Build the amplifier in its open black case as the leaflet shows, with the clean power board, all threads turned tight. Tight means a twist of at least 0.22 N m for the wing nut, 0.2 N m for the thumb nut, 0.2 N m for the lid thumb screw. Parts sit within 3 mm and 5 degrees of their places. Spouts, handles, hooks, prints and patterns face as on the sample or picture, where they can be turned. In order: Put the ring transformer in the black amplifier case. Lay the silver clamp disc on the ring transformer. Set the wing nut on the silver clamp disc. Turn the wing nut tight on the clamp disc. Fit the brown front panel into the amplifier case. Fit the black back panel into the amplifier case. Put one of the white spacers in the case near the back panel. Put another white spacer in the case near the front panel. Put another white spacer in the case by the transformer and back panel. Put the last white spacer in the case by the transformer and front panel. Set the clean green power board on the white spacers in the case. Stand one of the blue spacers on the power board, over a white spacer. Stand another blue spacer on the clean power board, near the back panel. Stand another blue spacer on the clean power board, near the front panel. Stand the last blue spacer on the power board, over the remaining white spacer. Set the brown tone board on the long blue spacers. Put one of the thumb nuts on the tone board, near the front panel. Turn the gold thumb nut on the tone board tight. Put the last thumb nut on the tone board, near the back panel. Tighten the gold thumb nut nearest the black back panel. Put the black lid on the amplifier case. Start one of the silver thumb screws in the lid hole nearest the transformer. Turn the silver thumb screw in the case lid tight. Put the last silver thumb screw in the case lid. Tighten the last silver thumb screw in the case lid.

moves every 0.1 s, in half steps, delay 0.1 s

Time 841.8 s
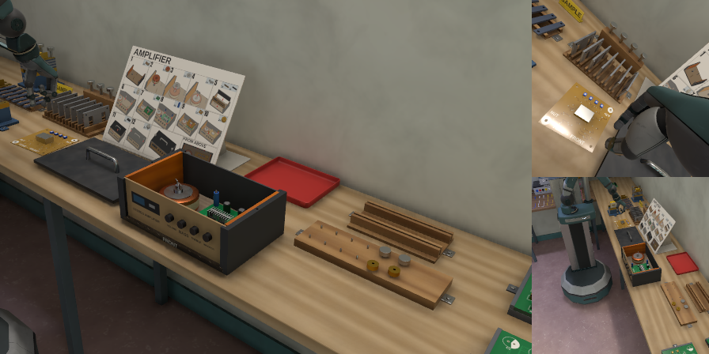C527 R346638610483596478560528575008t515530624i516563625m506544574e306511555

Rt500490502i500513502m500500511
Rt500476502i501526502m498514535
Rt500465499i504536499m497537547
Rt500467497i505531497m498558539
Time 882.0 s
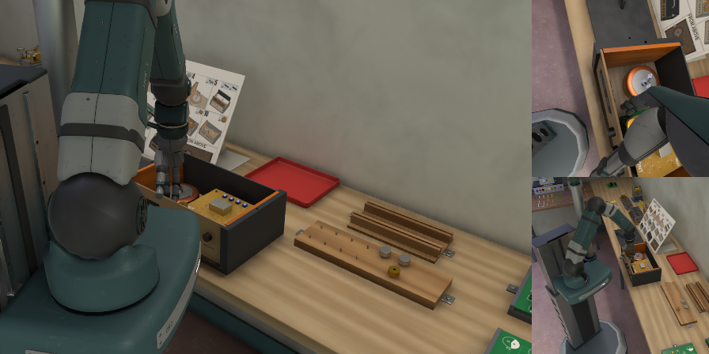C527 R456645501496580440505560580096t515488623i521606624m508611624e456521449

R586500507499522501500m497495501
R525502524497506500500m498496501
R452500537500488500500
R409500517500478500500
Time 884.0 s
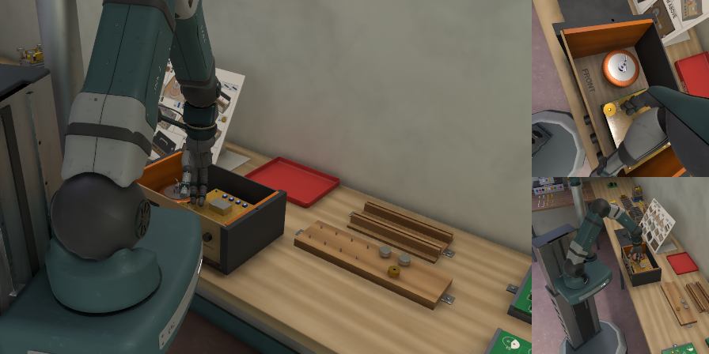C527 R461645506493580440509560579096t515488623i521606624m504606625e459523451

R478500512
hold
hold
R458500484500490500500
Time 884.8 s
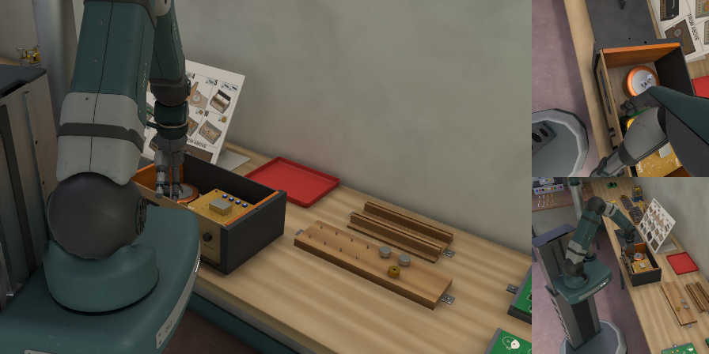C527 R456645501496580441505559580096t515488623i521606624m508610624e456521448

R586502507497522500500m497496501
R523502525497506500500m498496501
R451500538500488500500m499499501
R409500514500478500500
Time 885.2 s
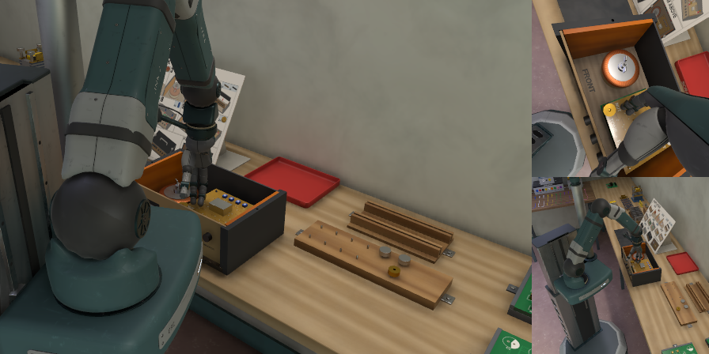C527 R461645506493580440509560579096t515488623i521606624m504606625e458523451

R414500481500478500500
R483500464500496500500
R553498469500514500500
R591500489500524500500
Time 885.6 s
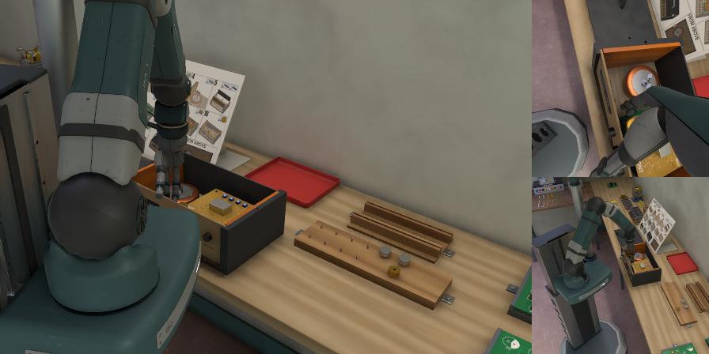C527 R456645501496580440505560580096t515488623i521606624m508611625e456521449

R588502506499522501500m497495501
R525502524497506500500m498496500
R452500537500488500500
R407500515500478500500
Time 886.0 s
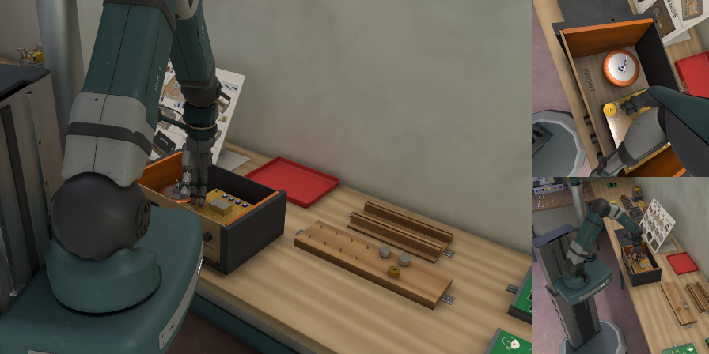C527 R461645505493580440509560579096t515488623i521606624m504606625e458523451

R416500483500478500500m500501500
R483500464500496500500
R552498468500514500500
R591500489500524500500
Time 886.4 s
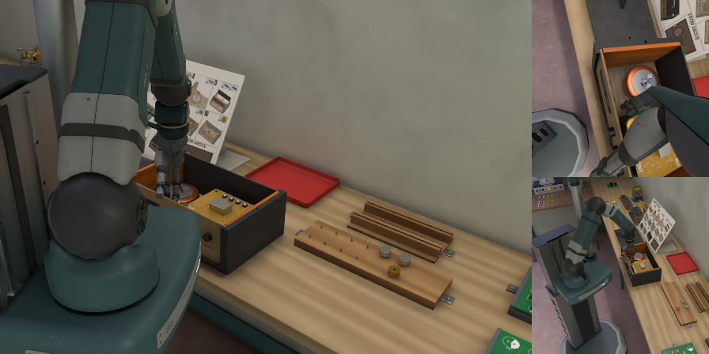C527 R456645501496580440505560580096t515488623i521606624m508611624e456521449

R586502507499522501500m497495501
R525502524499506501500m498496501
R452500537500488500500
R409500514500478500500
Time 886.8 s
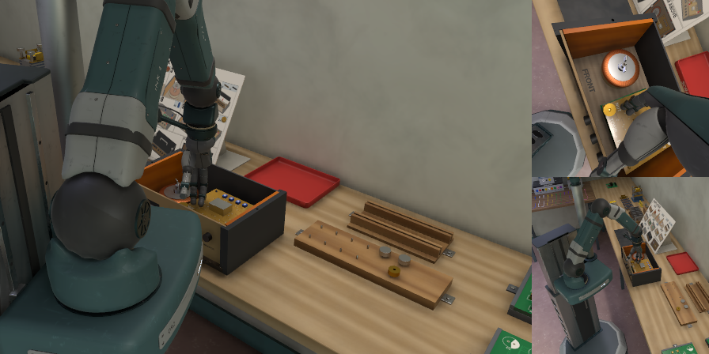C527 R461645505493580440509560579096t515488623i521606624m504606625e458523451

R416500483500478500500
R481498465500496500500m501500500
R552498468500514500500
R591500489500524500500
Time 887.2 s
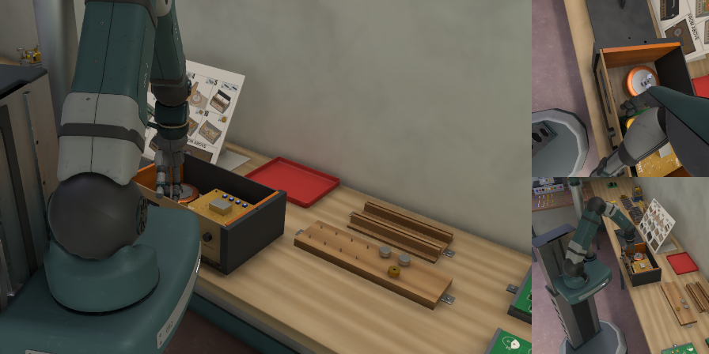C527 R456645501496580441505560580096t515488623i521606624m508611624e456521449

R586502507499522501500m497496501
R525502524497506500500m498496501
R452500537500488500500
R410500515500478500500m499500500
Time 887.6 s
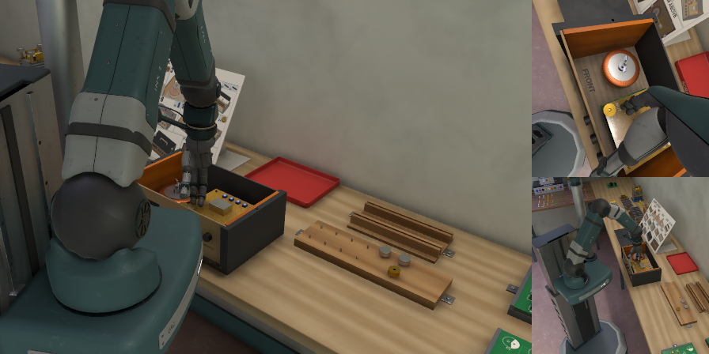C527 R461645506493580440509560579096t515488623i521606624m504606625e458523451

R414500481500478500500
R483500464500496500500
R553498469500514500500
R591500489500524500500
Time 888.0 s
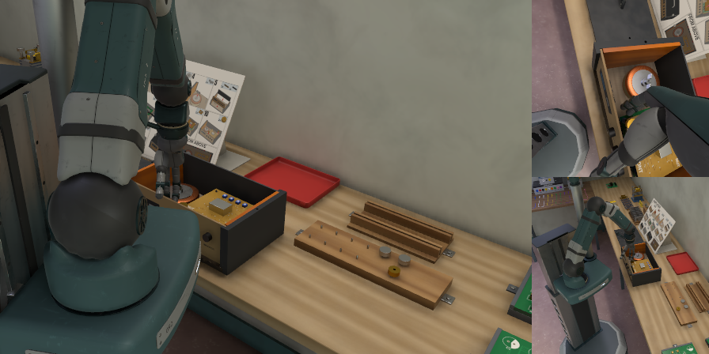C527 R456645501496580440505560580096t515488623i521606624m508611624e456521449

R586502507499522501500m497496501
R526502525499506501500i496497501m498495501
R452500537500488500500i498498501m500499501
R409500514500478500500
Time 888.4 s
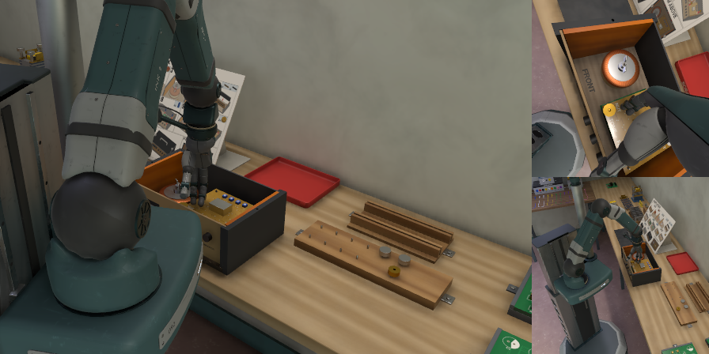C527 R461645506493580440509560580096t515488623i522606624m504606625e458523451

R414500481500480500500
R483498464500496500500
R552498468500514500500
R591500489500524500500
